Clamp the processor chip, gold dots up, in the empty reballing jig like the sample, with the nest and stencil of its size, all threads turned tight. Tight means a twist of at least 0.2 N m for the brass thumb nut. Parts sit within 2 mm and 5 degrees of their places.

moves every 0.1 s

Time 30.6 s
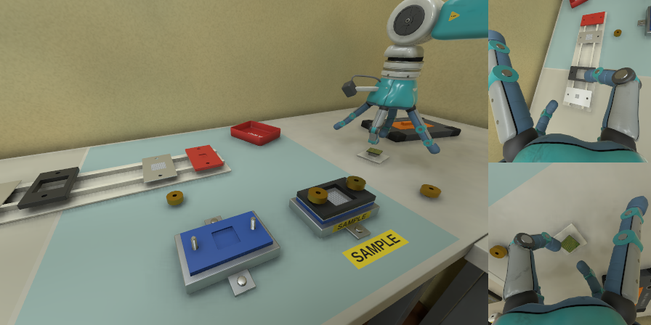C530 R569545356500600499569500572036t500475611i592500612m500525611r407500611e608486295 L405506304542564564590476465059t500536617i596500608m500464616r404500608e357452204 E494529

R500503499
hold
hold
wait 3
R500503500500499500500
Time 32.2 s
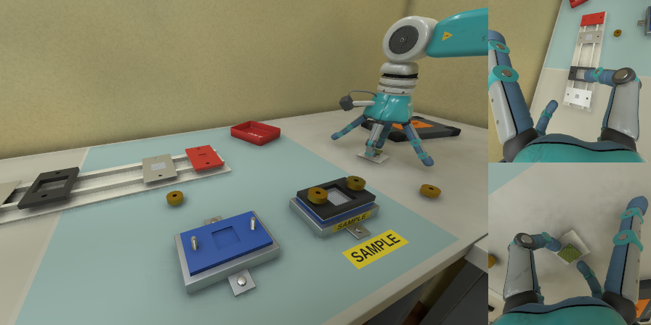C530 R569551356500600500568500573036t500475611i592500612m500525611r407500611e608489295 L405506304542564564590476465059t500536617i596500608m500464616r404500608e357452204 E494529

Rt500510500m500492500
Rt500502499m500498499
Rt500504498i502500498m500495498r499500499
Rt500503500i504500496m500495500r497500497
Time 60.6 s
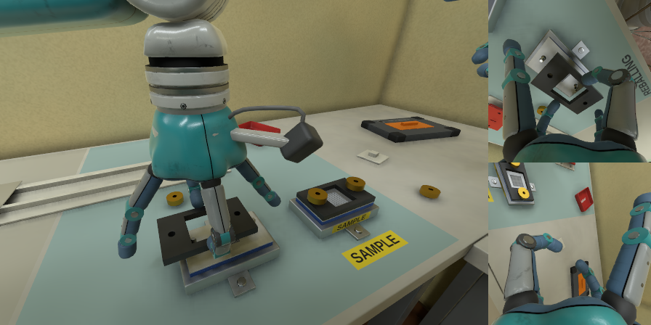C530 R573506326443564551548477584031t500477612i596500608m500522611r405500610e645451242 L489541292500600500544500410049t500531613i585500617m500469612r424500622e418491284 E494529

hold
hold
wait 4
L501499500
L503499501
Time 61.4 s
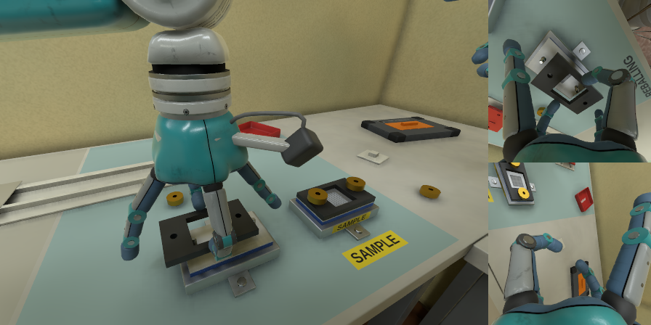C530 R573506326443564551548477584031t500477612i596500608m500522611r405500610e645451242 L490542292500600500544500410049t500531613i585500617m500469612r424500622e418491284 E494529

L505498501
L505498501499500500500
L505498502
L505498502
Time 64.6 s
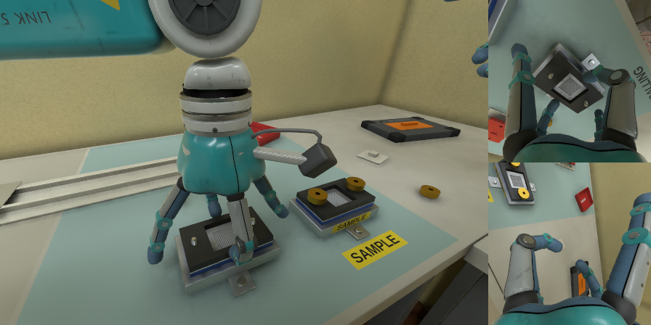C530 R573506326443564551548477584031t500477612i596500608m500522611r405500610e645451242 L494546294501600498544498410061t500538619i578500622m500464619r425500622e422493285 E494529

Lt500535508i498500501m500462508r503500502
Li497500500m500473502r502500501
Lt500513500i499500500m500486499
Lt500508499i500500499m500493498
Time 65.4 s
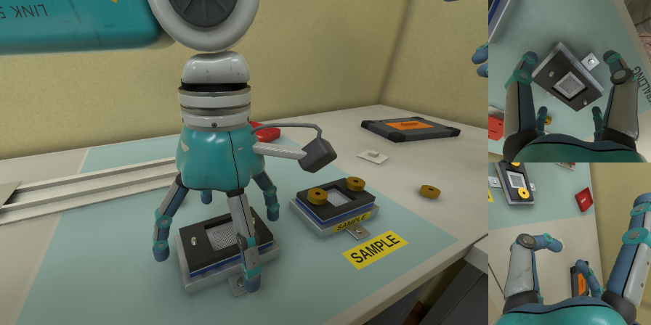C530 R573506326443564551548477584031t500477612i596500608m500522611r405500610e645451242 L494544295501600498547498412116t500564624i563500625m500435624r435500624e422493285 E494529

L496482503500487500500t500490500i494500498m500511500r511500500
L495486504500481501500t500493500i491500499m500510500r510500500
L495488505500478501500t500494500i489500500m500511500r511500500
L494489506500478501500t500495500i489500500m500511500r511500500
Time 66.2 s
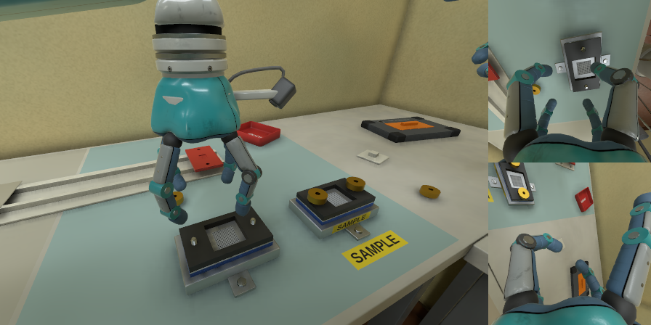C530 R573506326443564551548477584031t500477612i596500608m500522611r405500610e645451242 L488536300501600499590499456072t500546623i540500624m500461624r461500624e418489285 E494529

L491496509500478500500t500492500i488500500m500513500r513500500
L491497509501478501500t500489500i487500500m500512500r512500500e494504498
L491497509501477501500t500488500i494500500m500506500r506500500
L491498508500478500500t500488500i495500500m500504500r504500500
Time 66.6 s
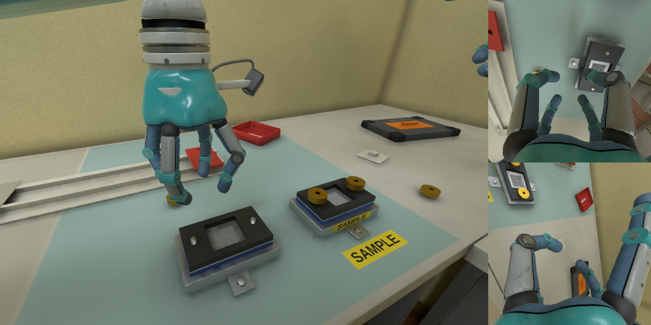C530 R573505326443564551548477584031t500477612i596500608m500522611r405500610e645451242 L484535304500600499599500489047t500533623i528500624m500473624r472500624e415490284 E494529

L490498509500478500500t500498499i495500498m500505498r506500498
L490499509500478501500t500496499i489500497m500510497r510500497
L491500509500478501500t500499500i499500500m500501500r501500500
L491500509501478500500t500494499i497500499m500504499r503500499
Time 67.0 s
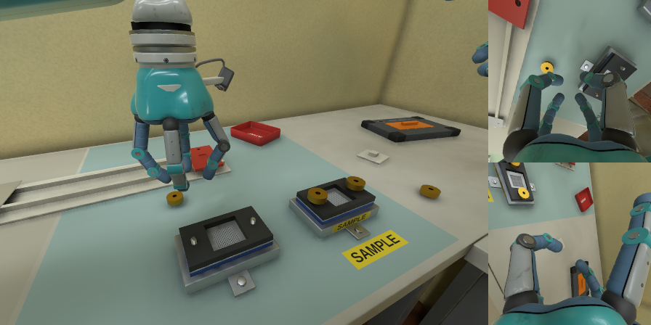C530 R573505326443564551548477584031t500477612i596500608m500522611r405500610e645451242 L479535309500600499597500522037t500529623i522500622m500478622r478500622e413490283 E494529

L491500508501478500500t500499500i504500501m500495501r496500501
L491501508500478500500t500498500m500496501
L491503509500478500500t500499501
L491504509500478501500
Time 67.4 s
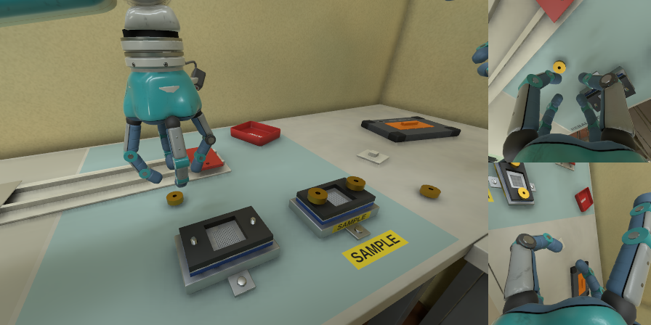C530 R573505326443564551548477584031t500477612i596500608m500522611r405500610e645451242 L475537313500600499584500554038t500526623i525500623m500475623r475500623e410492282 E494529

L492504507500478501500
L493505507501478500500e498509496
L494508506501478500500
L495510505500479500500
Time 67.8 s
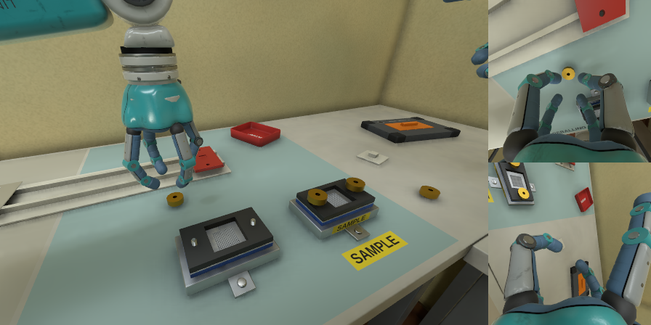C530 R573506326443564551548477584031t500477612i596500608m500522611r405500610e645452242 L472541316500600500562500578038t500526623i525500623m500474623r475500623e410495281 E494529

L496511503500485500500
L498511502501492500500
L499508500
hold
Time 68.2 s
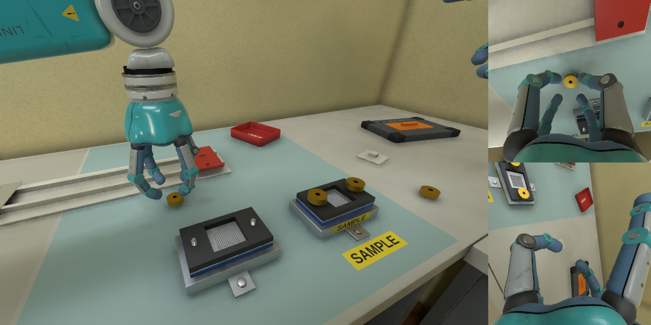C530 R573506326443564551548477584031t500477612i596500608m500522611r405500610e645452242 L471545317500600500553500585038t500526623i525500623m500474623r475500623e409498280 E494529

L500499500500500500500
L500499500
hold
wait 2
L501503499
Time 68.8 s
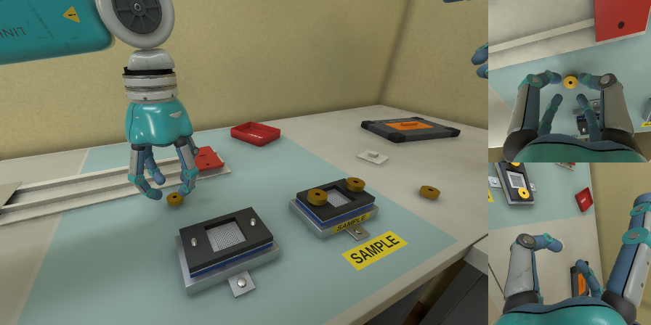C530 R573506326443564551548477584031t500477612i596500608m500522611r405500610e645452242 L471545317500600500553500585038t500526623i525500623m500474623r475500623e409498280 E494529

L503508498500499500500
L502510498
L501509499
L500507499
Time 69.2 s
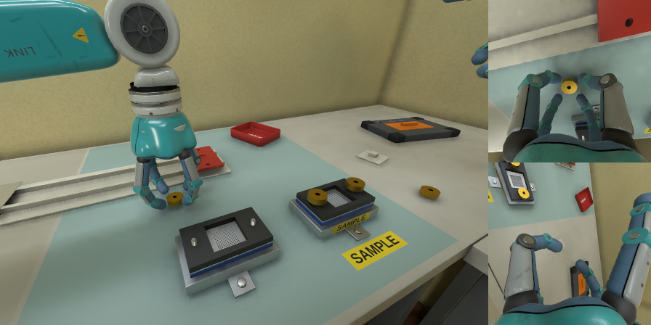C530 R573506326443564551548477584031t500477612i596500608m500522611r405500610e645452242 L472550316500600500552500585038t500526623i525500623m500474623r475500623e410500279 E494529

L500505499
L500502499
hold
L500499500
hold
Lt500495500i497500500m500504500r503500500
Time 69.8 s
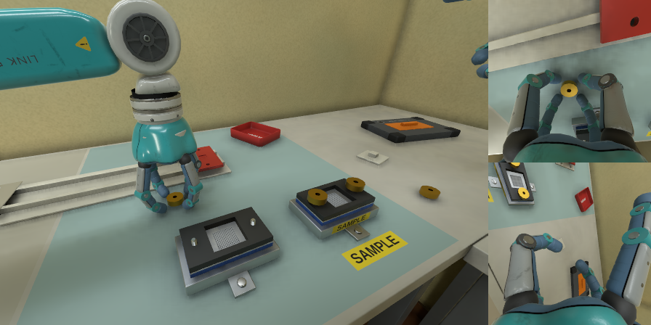C530 R573506326443564551548477584031t500477612i596500608m500522611r405500610e645452242 L472551316500600500552500585038t500526623i525500623m500474623r475500623e410501279 E494529

Lt500494500i491500500m500505500r504500500
Lt500494500i496500500m500505500r504500500
Lt500494500i495500500m500505500r504500500
Li496500500m500505500r504500500
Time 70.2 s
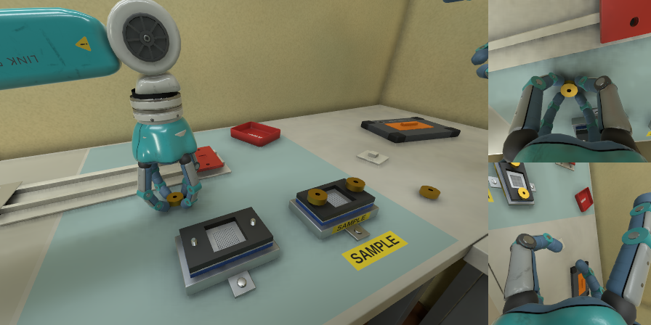C530 R573506326443564551548477584031t500477612i596500608m500522611r405500610e645452242 L472551316500600500552500585026t500519623i520500623m500479623r479500623e410501279 E494529

Lm500504500r504500500
Lt500497499i497500499m500504499r503500499
Lt500494497i493500497m500508496r507500497
L500497499t500492496i491500495m500510495r508500496
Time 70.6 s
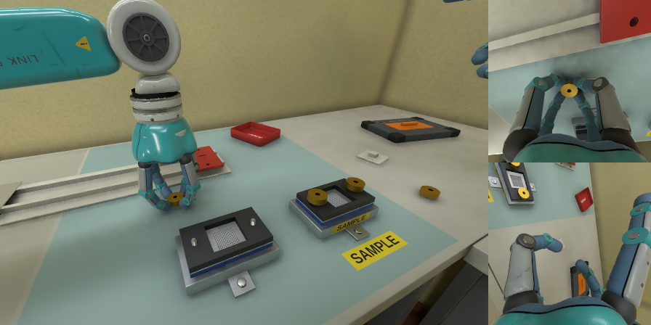C530 R573506326443564551548477584031t500477612i596500608m500522611r405500610e645452242 L472551316500600500552500585022t500517623i518500623m500482623r482500623e410501279 E494529

L500491499500498500500t500495497i494500497m500507496r505500498
L501484498500496500500i494500497m500508497r505500498
L501482497500491500500t500494497i493500497m500508496
L501483497500485500500r506500497
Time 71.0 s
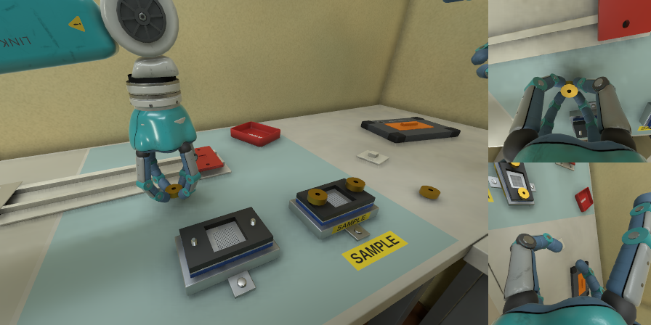C530 R573506326443564551548477584031t500477612i596500608m500522611r405500610e645452242 L472546316500600500546500589021t500516623i517500622m500482623r483500622e410499280 E494529

L502484496500482500500e500493503
L502485495500481500500e499487505
L502485494500481501500
L503486492500482501500e500490503
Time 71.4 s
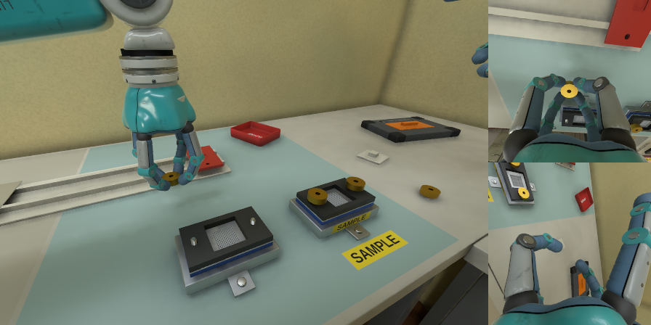C530 R573506326443564551548477584031t500477612i596500608m500522611r405500610e645451242 L473540314500600500519500598021t500516623i517500622m500482623r483500622e409495281 E494529

L505488490500482500500e499489503
L506489490500482500500e498491502
L506491488500482500500e501491503
L506493487500482500500e500490503
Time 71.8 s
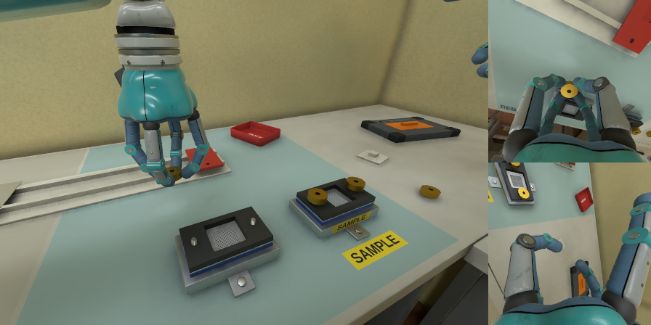C530 R573506326443564551548477584031t500477612i596500608m500522611r405500610e645451242 L475536311500600500495500600021t500516623i517500622m500482623r483500622e409490282 E494529

L506494487500482500500e501494502
L506495487499482500500
L507496486499481500500
L507498486500481500500e503498501
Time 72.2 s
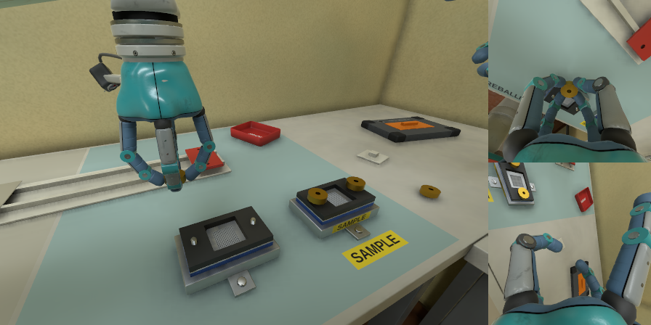C530 R573505326443564551548477584031t500477612i596500608m500522611r405500610e645451242 L478534304500600499465501594021t500516623i517500622m500482623r483500622e410489283 E494529

L507499486500482500500e502493502
L507499486500482500500e503495502
L507500486500482500500
L507501486500482500500
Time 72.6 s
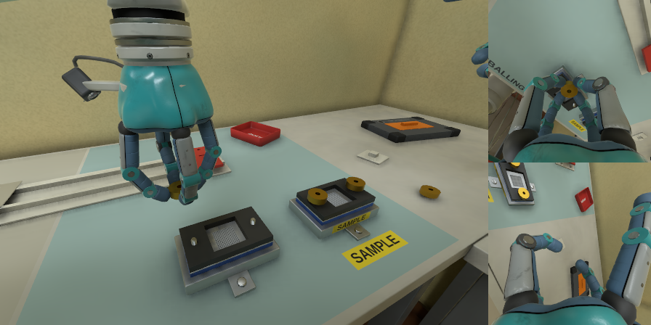C530 R573506326443564551548477584031t500477612i596500608m500522611r405500610e645451242 L481534299500600500441500580021t500516623i517500622m500482623r483500622e411488283 E494529

L506502487500482500500r505500498
L506502487500481500500
L506504487500481500500
L506506488500483500500
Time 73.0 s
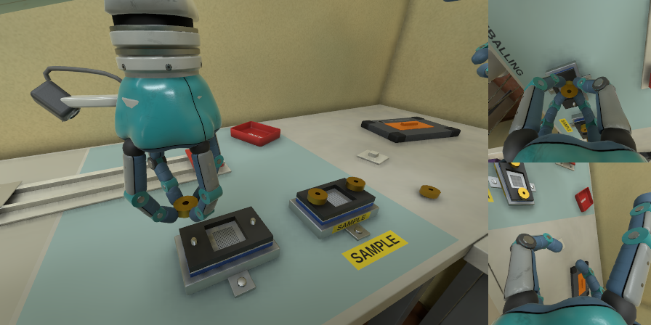C530 R573506326443564551548477584031t500477612i596500608m500522611r405500610e645451242 L484536293500600500421501561021t500516623i517500622m500482623r483500622e413491283 E494529

L505508491500489501500
L503509494500494501500
L501507496500498500500
L500503498
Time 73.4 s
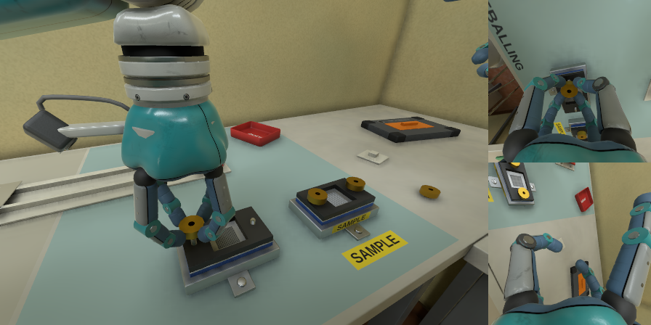C530 R573506326443564551548477584031t500477612i596500608m500522611r405500610e645451242 L486540290500600499414500551021t500516623i517500622m500482623r483500622e415494283 E494529

Li492501496r505501498
hold
hold
hold
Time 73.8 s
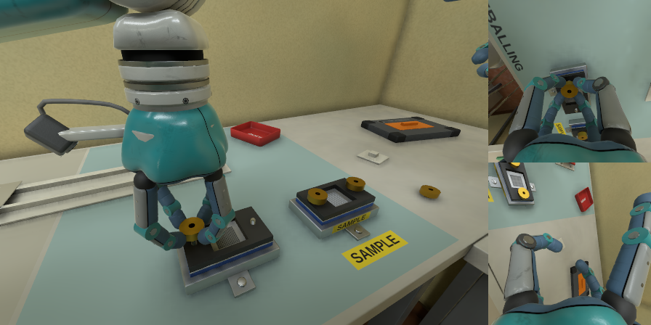C530 R573506326443564551548477584031t500477612i596500608m500522611r405500610e645451242 L486540290500600500414500552021t500516623i517500622m500482622r482500622e415494283 E494529

hold
L501499499500496500500
L501500499500490500500
L500501500500487500500
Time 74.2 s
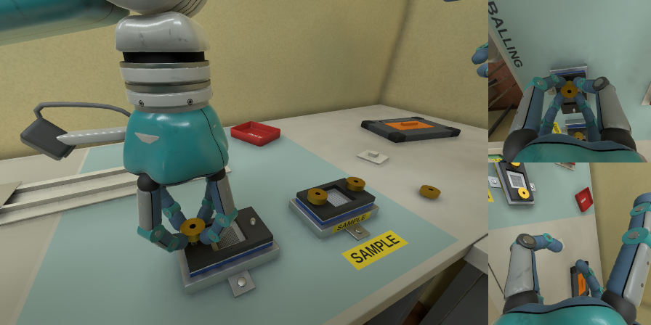C530 R573506326443564551548477584031t500477612i596500608m500522611r405500610e645451242 L486540290500600499410500543021t500516623i517500622m500482622r482500622e415495282 E494529

L500501500500486500500
L500500499500485500500
L500500499501485500500
L500501499501488500500
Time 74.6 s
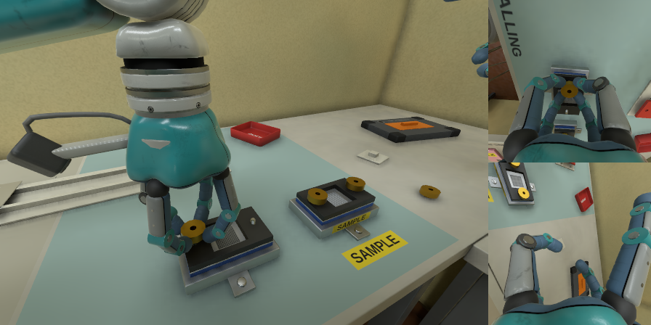C530 R573506326443564551548477584031t500477612i596500608m500522611r405500610e645451242 L486541290500600500403500523021t500516623i517500622m500482622r482500622e415497282 E494529

L500501499500494500500
L500501500
L500502500
L501502499
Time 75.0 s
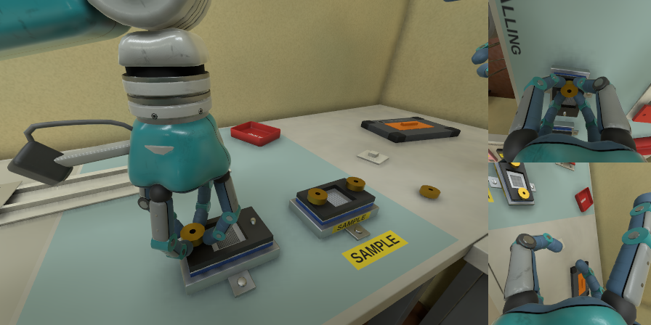C530 R573506326443564551548477584031t500477612i596500608m500522611r405500610e645451242 L486542290500600500402500520021t500517623i517500622m500482622r483500622e415498282 E494529

L501497500t500493497i491501496m500509497r506501498
Lt500492496i490501495m500509496r506501497
Li490501495r506501497
Li490501495r506501497
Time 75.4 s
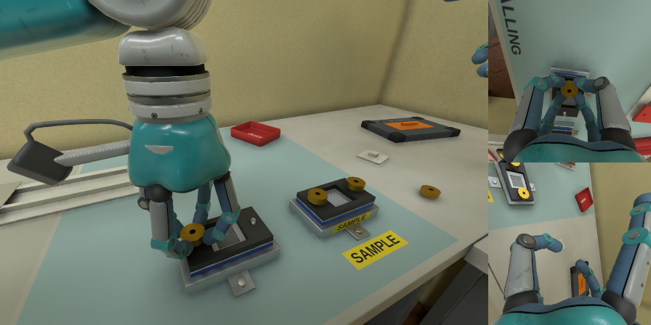C530 R573506326443564551548477584031t500477612i596500608m500522611r405500610e645451242 L486542290500600500402500520021t500517623i518500622m500483622r483500622e415498282 E494529

Li490501496r506501498
Li490501496r506501498
Lt500491496i489501495m500510495r507501497
L501493499i488502494m500511495r508502496
L501488499i488502494r508502496
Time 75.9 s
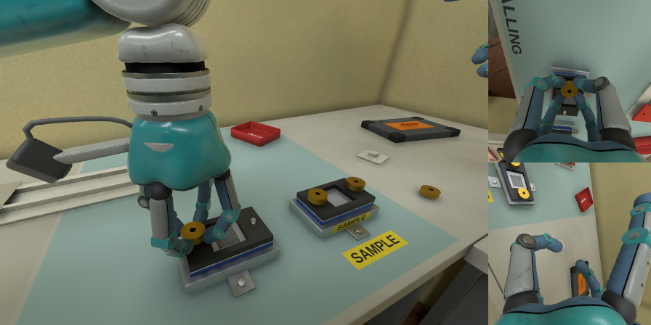C530 R573506326443564551548477584031t500477612i596500608m500522611r405500610e645451242 L486541290500600500402500520020t500516623i517500622m500483622r483500622e415497282 E494529

L500486500t500492496i491502495m500509496r506502497
L499486500t500494497i493502497m500507497r504502498
L500490499i493502497r504502498
L500495499i493502497r505502498
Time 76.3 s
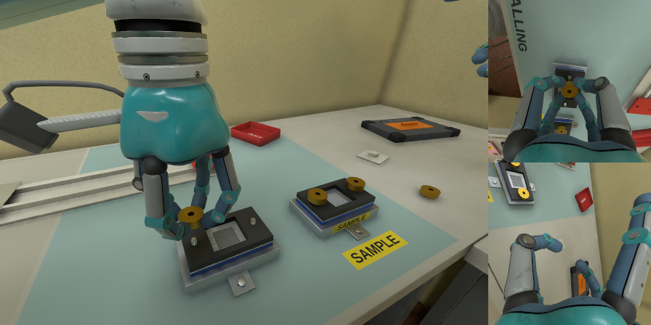C530 R573506326443564551548477584031t500477612i596500608m500522611r405500610e645451242 L486536290500600500402500520021t500516623i517500622m500482622r482500622e415494283 E494529

Li493502497r505502498
Li493502497r505502498
Lt500493497i493502497r505502498
Li493502497r505502498
Li493502497r505502498
Li493502497r505502498
Li493502497r505502498
Li493502497r505502498
Li493502497r505502498
L500501500i493502497r505502498
L500504500i493502497r505502498
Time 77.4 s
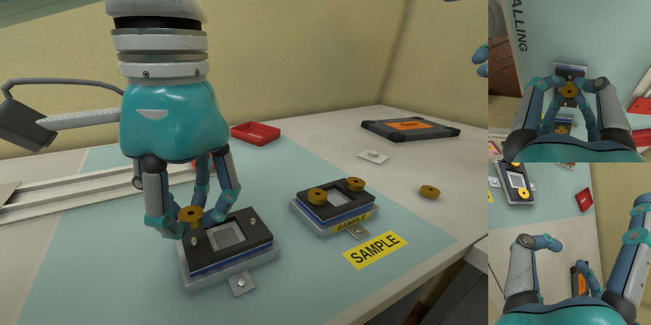C530 R573506326443564551548477584031t500477612i596500608m500522611r405500610e645451242 L486536290500600500402500520021t500516623i517500622m500482622r482500622e415495283 E494529

L500505499i493502497r505502498
L500504499i493502497r505502498
L500504500i493502497r505502498
L500504500i493502497r505502498
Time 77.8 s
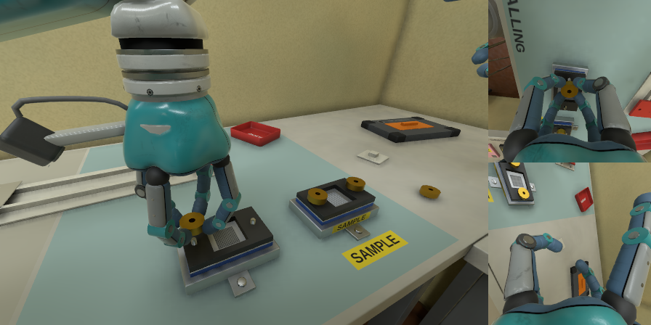C530 R573506326443564551548477584031t500477612i596500608m500522611r405500610e645451242 L486539291500600500402500520021t500516623i517500622m500482622r482500622e415496282 E494529

L500504499i493502497r505502498
L501504499500501500500i493502497r505502498
L501504499i493502497r505502498
L500503500i493502497r505502498
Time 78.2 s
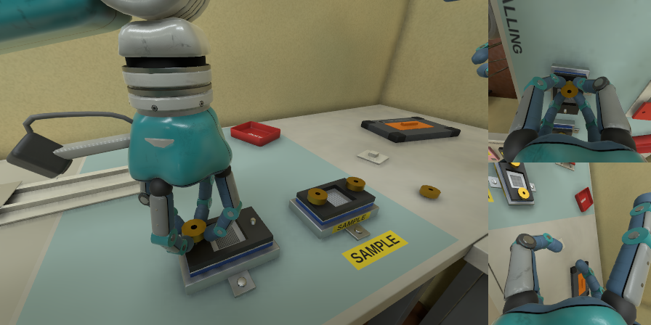C530 R573506326443564551548477584031t500477612i596500608m500522611r405500610e645451242 L486541291500600500402500521021t500516623i517500622m500482622r482500622e415497282 E494529

L500502500i493502497r505502498
L500501499i493502497r505502498
L500502499i492502497m500508497r506502498
L500499499t500491496i490502496m500510496r508502497
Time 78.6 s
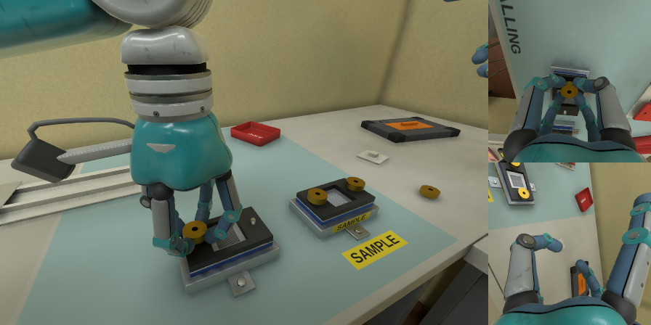C530 R573506326443564551548477584031t500477612i596500608m500522611r405500610e645451242 L486542291500600500402500521021t500516623i517500622m500482622r483500622e415497282 E494529

Li490502496r507502497
Li490502496r507502497
Li490502495r507502497
Li490502495r507502497
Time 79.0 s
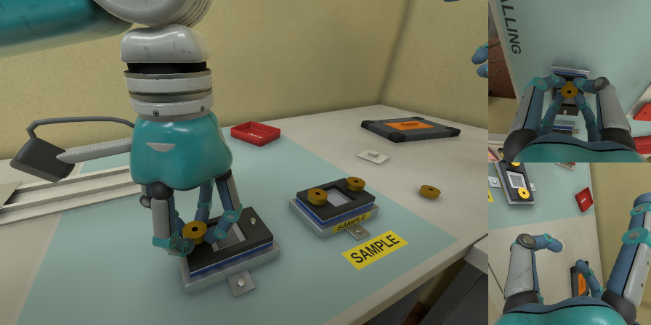C530 R573506326443564551548477584031t500477612i596500608m500522611r405500610e645451242 L486542291500600500402500521020t500516622i517500622m500482622r483500622e415497282 E494529

L500499500i490502495r507502497
L499497499t500493497i493502497m500508497r504502498
L499492499i493502497r504502498
L500487500i493502497r505502498
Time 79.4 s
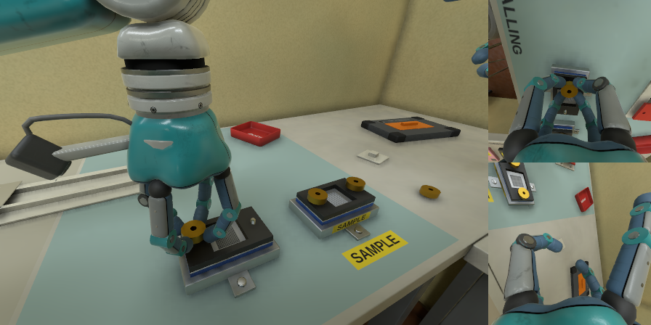C530 R573506326443564551548477584031t500477612i596500608m500522611r405500610e645451242 L486541290500600500402500521021t500516623i517500622m500482623r482500622e415497282 E494529

L501485500i493502497r505502498
L500487499i493502498r505502499
L500492499i493502498r505502499
L500496500i493502497r505502498
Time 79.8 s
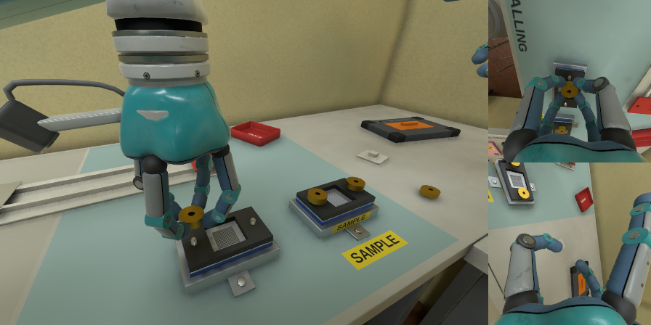C530 R573506326443564551548477584031t500477612i596500608m500522611r405500610e645451242 L486536291500600500402500520021t500516623i517500623m500482623r482500622e415494283 E494529

Li493502497r505502498
Li493502497r505502498
Li493502497r505502498
Li493502497r505502498
Li493502497r505502498
Li493502497r505502498
Li493502497r505502498
Li493502496r505502498
L500500499i493502496r505502498
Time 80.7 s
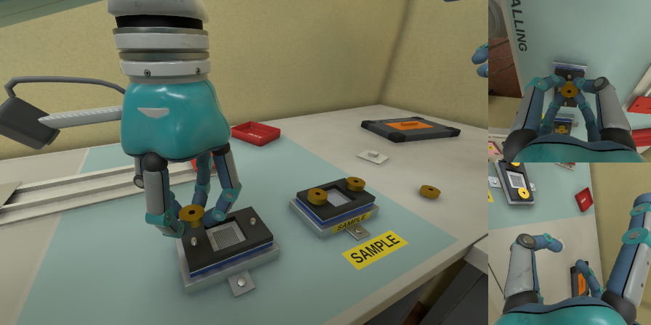C530 R573506326443564551548477584031t500477612i596500608m500522611r405500610e645451242 L486536291500600500402500520021t500516623i517500622m500482623r483500622e415494283 E494529

L500502499i493502497r505502498
L500504499i493502497r505502498
L500504499i493502497r505502498
L500504499i493502497r505502498
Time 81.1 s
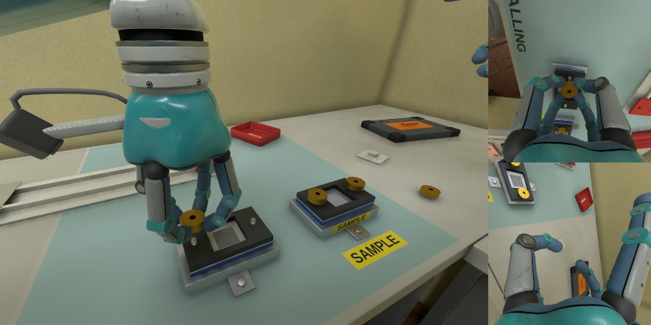C530 R573506326443564551548477584031t500477612i596500608m500522611r405500610e645451242 L486537291500600500402500520021t500516623i517500622m500482623r483500622e415495282 E494529

L500504499500499500500i493502497r505502498
L500505499i493502497r505502498
L500505499i493502497r505502498
L500504499i493502497r505502498
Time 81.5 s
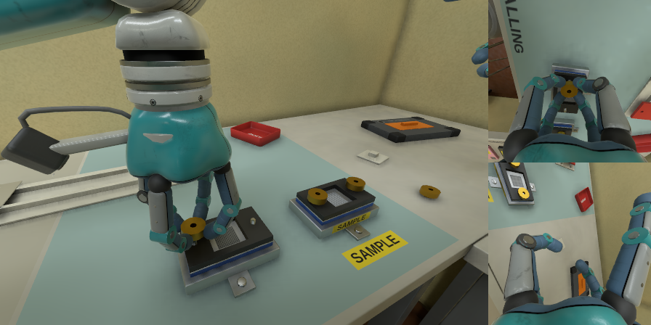C530 R573506326443564551548477584031t500477612i596500608m500522611r405500610e645451242 L486540290500600499402500520021t500516623i517500622m500482623r483500622e415497282 E494529

L500503500i493502497r505502498
L500502500i493502497r505502498
L500501499i493502497r505502498
L500501499i493502497r505502498
